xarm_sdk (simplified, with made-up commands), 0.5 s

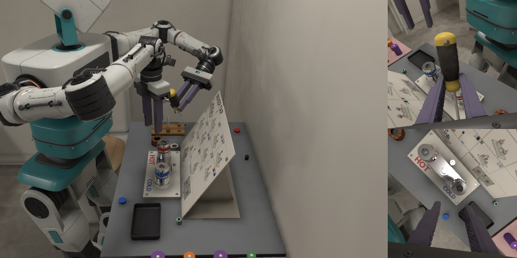R 343 -4 266, 0 0 -100, 84 -54 0, 44. L 354 201 235, -33 -77 -54, -92 40 -1, 26. Base. Camera 723 -858 840, -23 81 -53, 96 29 3
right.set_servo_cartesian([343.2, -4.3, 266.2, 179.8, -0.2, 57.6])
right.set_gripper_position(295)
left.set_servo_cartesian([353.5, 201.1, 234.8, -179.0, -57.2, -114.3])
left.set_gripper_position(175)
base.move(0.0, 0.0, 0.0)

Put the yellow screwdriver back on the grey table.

right.set_servo_cartesian([303.5, -60.3, 168.8, 179.9, 0.1, 30.1])
left.set_servo_cartesian([349.3, 281.6, 209.0, -179.3, -40.3, -145.5])
left.set_gripper_position(2)
base.move(0.1, 0.0, 0.0)
